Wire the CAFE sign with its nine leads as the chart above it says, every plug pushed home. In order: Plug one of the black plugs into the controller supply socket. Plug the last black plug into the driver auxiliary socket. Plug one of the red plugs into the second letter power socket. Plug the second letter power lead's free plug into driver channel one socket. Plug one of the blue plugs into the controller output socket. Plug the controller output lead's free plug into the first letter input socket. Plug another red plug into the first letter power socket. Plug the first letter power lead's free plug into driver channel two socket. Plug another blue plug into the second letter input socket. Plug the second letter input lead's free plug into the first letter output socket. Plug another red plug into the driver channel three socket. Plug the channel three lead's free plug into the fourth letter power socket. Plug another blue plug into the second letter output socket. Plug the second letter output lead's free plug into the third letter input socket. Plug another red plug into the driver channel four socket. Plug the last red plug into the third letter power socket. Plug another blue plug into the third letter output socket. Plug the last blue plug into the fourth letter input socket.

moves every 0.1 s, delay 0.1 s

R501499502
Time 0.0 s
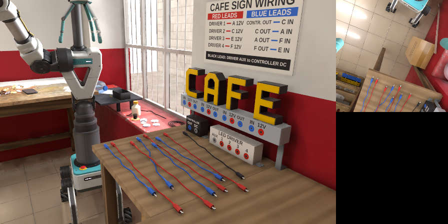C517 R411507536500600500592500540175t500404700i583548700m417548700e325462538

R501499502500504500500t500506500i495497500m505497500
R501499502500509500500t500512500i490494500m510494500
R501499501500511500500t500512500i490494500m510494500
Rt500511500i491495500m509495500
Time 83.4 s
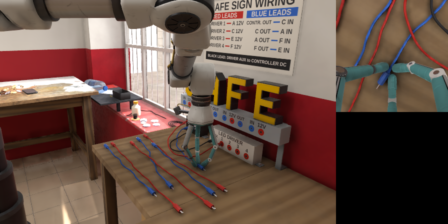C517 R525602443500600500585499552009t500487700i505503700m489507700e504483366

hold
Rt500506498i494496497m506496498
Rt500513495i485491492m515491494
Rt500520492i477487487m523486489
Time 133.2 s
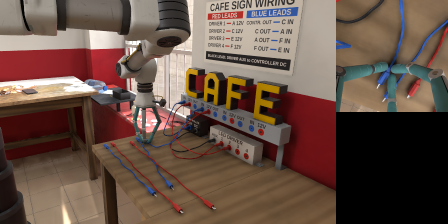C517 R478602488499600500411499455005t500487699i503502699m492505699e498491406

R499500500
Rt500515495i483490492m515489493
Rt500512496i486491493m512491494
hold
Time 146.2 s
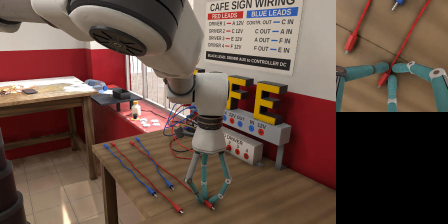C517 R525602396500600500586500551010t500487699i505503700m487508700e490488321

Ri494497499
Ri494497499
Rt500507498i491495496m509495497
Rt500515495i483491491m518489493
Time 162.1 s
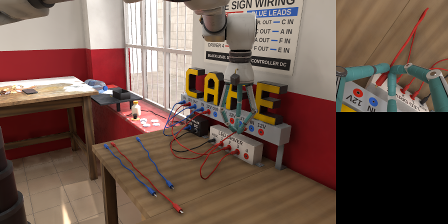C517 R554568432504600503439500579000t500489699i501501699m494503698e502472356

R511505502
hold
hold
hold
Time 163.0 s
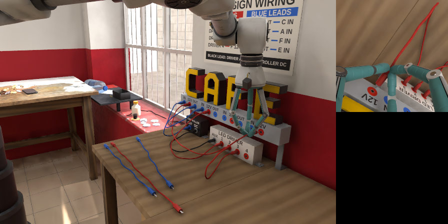C517 R560570433505600503439500579000t500489699i501501699m494503698e503474360

R506504506500500500500
R504503505
R503501504500500499500
R502499503501500498500
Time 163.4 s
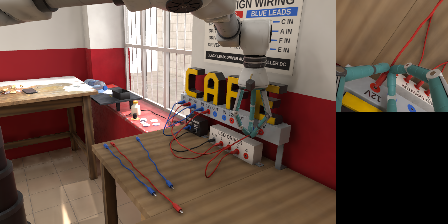C517 R563572435504600503439500580000t500489699i501501699m494503698e503475363

R502497502502500496500
R503497503503500496500t500515495i481489490m515491493
Rt500517494i479487489m518490492
R502497502t500518493i476486487m520488490
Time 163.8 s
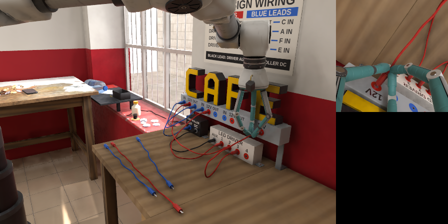C517 R563572436507600505440500580000t500489699i502501699m494504698e503475361

Rt500518493
hold
hold
R503497503502500497500t500522490i471483483m524486487
R504497503503500495500t500533484i459476472m537478477
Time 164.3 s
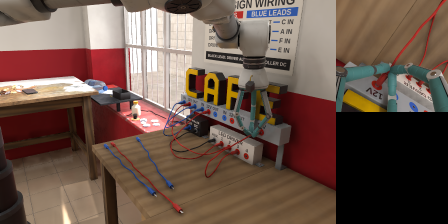C517 R564572436508600506440500580000t500489699i501501699m495503697e503475361

R505497504504500493500t500534483i458475470m538478475
R507496505504500493500t500534483i457475470
R509497506504500492500m538478476
R510497507504500493500e499499495
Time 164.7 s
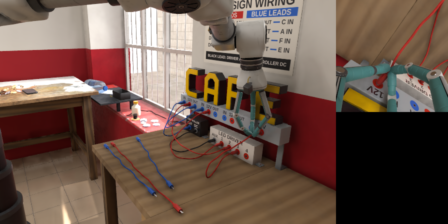C517 R565571436514599509440501580000t500490698i502501699m496502696e503476357

hold
R507496506503500496500
hold
hold
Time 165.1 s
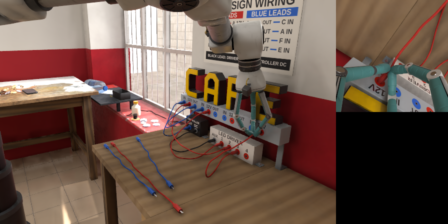C517 R565572436517598511440502580000t500490698i502501699m496502696e502475356

hold
R502496503i458475471m536479477
R497496500t500524489i469482481m526485486
R494495498500500500500t500507497i494496494m506497497
R491494496498500503500t500494501i512507500m490506503
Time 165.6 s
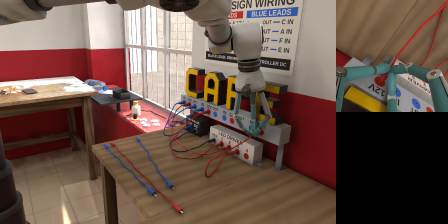C517 R565572436518598512440501580000t500490698i502501699m496502696e502475355

R488491494495500508500t500492501i515508501m489507503
R484489492492500512500t500491502i516508502
R487490494493499511500t500496501i507504501
Ri501501500
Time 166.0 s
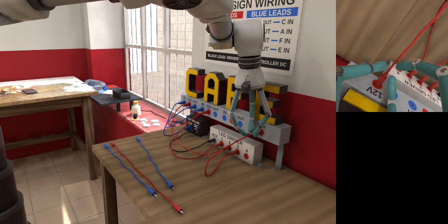C517 R562570434511599508440501580022t500482699i515509699m485509699e502474356

Rt500501500i498499500
R497499499
hold
R498499500
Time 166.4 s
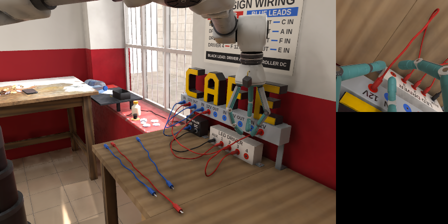C517 R560569433505600504439500579024t500481700i516509699m484509700e503473358

R493496500
R483491500
R467487506500497500500e497491489
R450485515500490500500e497488491
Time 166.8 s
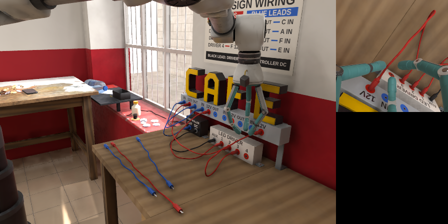C517 R556567433505600504439500579024t500482700i516509699m484509700e502472356

R438486526499482500500e498489498
R433489534498476500500e500491508
R433494538497472500500e501493515
R435497539498470500500e502493522
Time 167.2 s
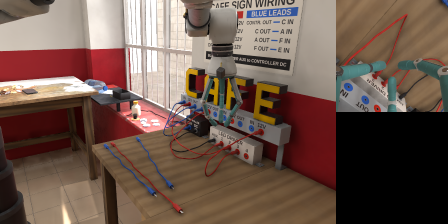C517 R535564443505600503422502563024t500482700i516509699m484509700e502468357

R438500540498468500500
R440502540498466501500
R441505541498465501500
R442508541498465501500e502503538
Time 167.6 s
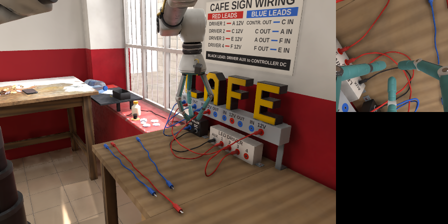C517 R515565456504600502404503529024t500482700i516509699m484509700e502467367

R443510541498465501500e500502543
R443512541498466501500
R443517541498466501500
R444521542499467501500
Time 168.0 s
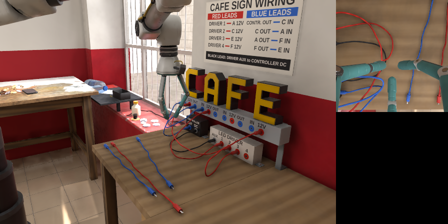C517 R499568468502600501400502495024t500482700i516509699m484509700e502467378

R446528541500469501500e494518551
R447535540500472501500e492522551
R453541536500477501500e490524548
R462545528500483501500
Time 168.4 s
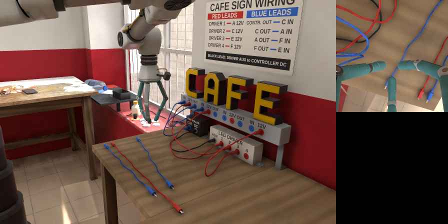C517 R480580483501600500409501458024t500482700i516509699m484509700e499474400

R474543520500489501500
R485537511
R492527506
R497518502
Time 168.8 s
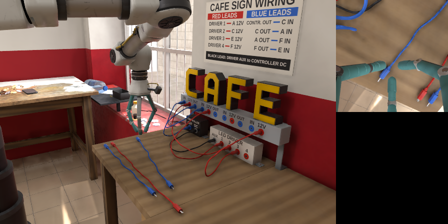C517 R473593488500600500414500449024t500482700i516509699m484509700e497482408

R498510500
hold
hold
hold
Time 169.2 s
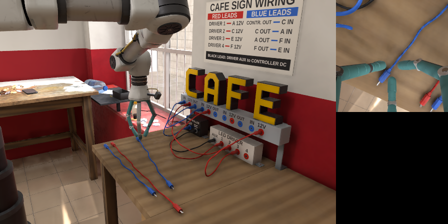C517 R473596488500600500414500449024t500482700i516509699m484509700e497484408

R494506503500508500500
R490512506500514500500
R490516506500513500500
R494514504
R498510501
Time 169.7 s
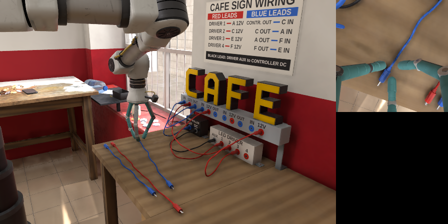C517 R471599490500600500408500460024t500482700i516509699m484509700e496488411

R499507500
R499504500
hold
R498501500500501500500
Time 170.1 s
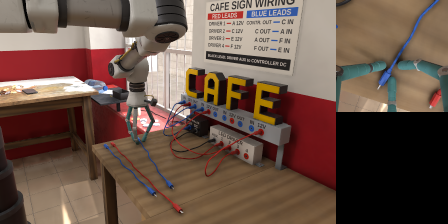C517 R471602490500600500408500461024t500482700i516509699m484509700e496489411

Re499498502
hold
Rm500499500
hold
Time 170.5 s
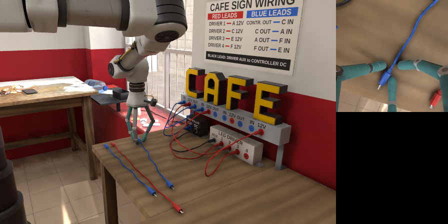C517 R471602490500600500408500461024t500482700i516509699m484509699e496488411

Rt500505500i496498500m504497500
hold
R498500500t500506500i496498500m504498500
Rt500506500i496498500m504498500
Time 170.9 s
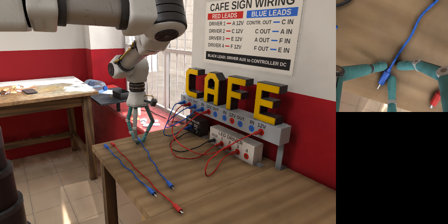C517 R471602490500600500408500461016t500485700i513507699m488507699e496488411

Ri496498500m504498500
Rt500501500i496498500m500499500
Ri496497500
Ri496497500
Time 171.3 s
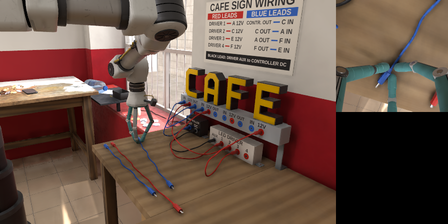C517 R471602490500600500408500461011t500488700i508505700m489507700e496488411

Ri495497500
Ri495497500
Ri495497500
Ri494497499
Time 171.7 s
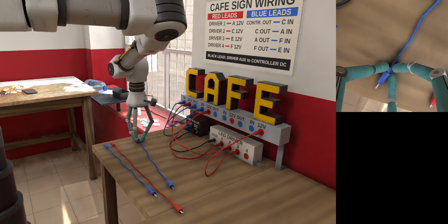C517 R471602490500600500408500461009t500487700i505503700m488507700e496488411

Ri494497499
Rt500506498i494496497m506497498
Rt500514495i485491493m515491494
Rt500520492i477486487m523487489
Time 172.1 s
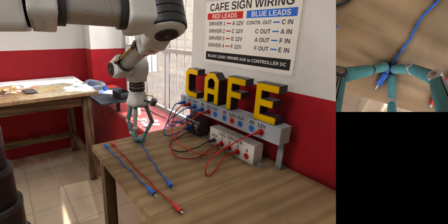C517 R471602490500600500408500461004t500488700i502502700m491506699e496488411

Rt500520492i476485487m521487490
R499500500t500517494i480488490m515490493
Rt500515495i482489491m513492495
Rt500517493i480488489m515491493
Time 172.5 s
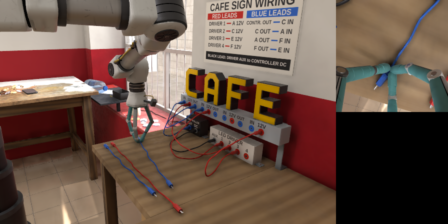C517 R471602490500600500408500461000t500490699i502502699m495503697e496488411

Rt500519493i477486488m518489492
Rt500519492i476486487m519488491
R499499500
R499494500
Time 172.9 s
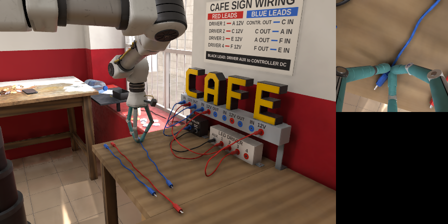C517 R471602490500600500408500461000t500490699i502502699m495503697e496488411

R501485499
R508466496500505499500t500514495i483490492m512493495
R517449493500512499500
R528443488501522499500
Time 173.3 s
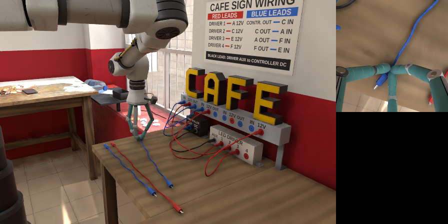C517 R472596489500600500407500463000t500490699i502502699m495504698e497483408

R534446486501529499500
R539455484501535499500
R542462484501537499500e506476471
R544469484501539500500
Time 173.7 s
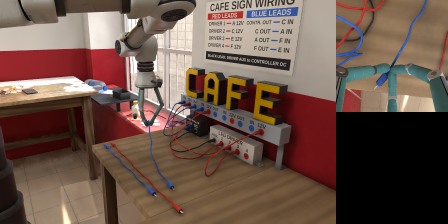C517 R484579484501600501400501496000t500490699i502502699m495504698e500475397

R546473484501539499500
R548477484501540499500
R550480485501539499500
R553484486502538499500e502493482
